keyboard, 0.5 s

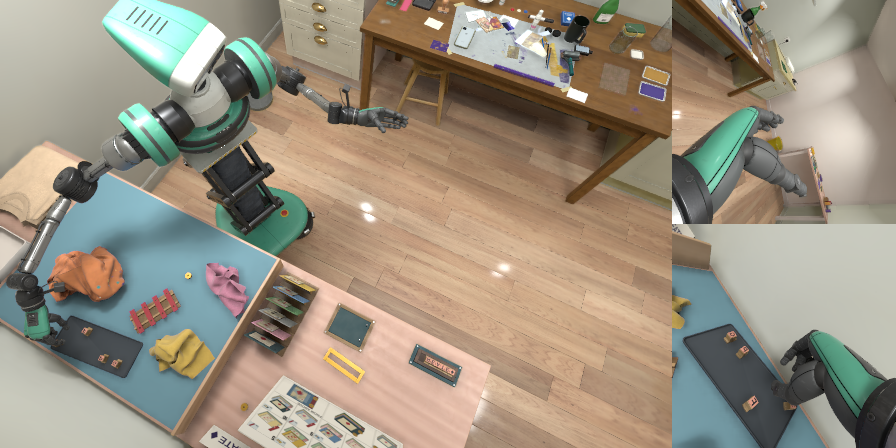R -895 1253 166, 9 99 -13, 8 -14 -99, 16, tips 15 25 124, 15 69 126, 6 44 74, -10 40 66, -22 39 59. L 197 1061 852, 67 -18 -72, -74 -27 -62, 96, tips 15 12 123, 21 -106 124, 4 -106 125, -13 -107 122, -28 -104 102. Base. Camera 1390, -1 91 41, 100 1 0

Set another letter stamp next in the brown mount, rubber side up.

R> a31 f10 s3 e19 l3
